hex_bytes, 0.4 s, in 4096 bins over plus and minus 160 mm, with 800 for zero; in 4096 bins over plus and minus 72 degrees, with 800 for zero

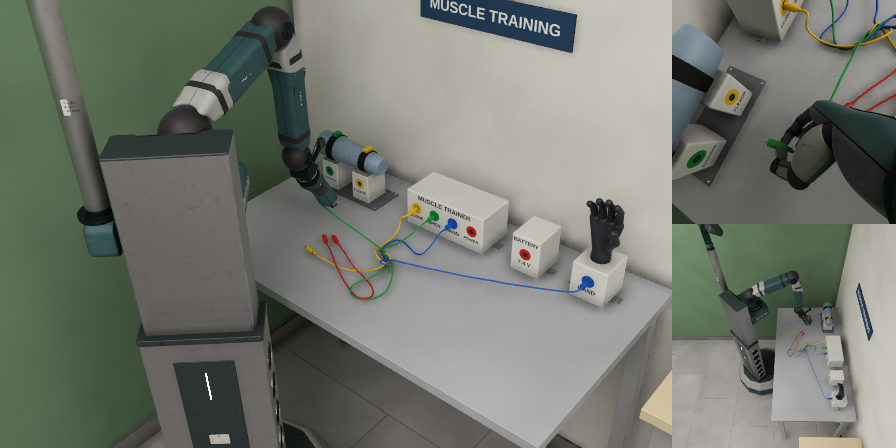R -108 1160 1854, -15 60 78, 60 69 -41, 1, tips 18 35 106, 18 57 108, 6 45 62. Base. Camera 1228, -3 56 83, 100 6 0

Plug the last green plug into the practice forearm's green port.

8215B7B0081D7EA899FFF800800800800800800800800800800800800
